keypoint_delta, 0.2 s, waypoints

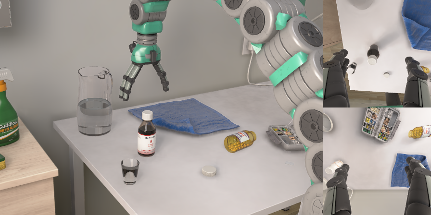R 432 410 1466, 0 100 0, -83 0 -56, 126, tips 0 -75 146, 12 74 147, -12 74 147. L -29 464 1254, 0 100 0, 83 0 56, 126, tips 0 75 145, 12 -74 147, -12 -74 147. Camera 656, 2 38 92, 100 -4 0

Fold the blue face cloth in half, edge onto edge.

Lt500499500i500501500m500501500
